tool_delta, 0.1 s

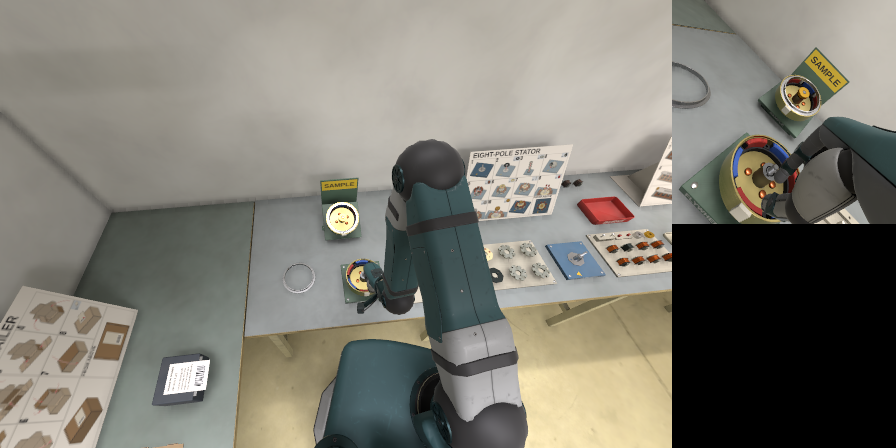R 107 835 348, -2 100 6, -20 -6 98, 6, tips 15 32 124, 16 62 126, 7 44 74. Base. Head 14 55. Camera 1758, 0 82 57, 100 0 0

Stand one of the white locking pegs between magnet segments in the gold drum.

R500500500500500500541t500468501i499534500m500500500 B500500500
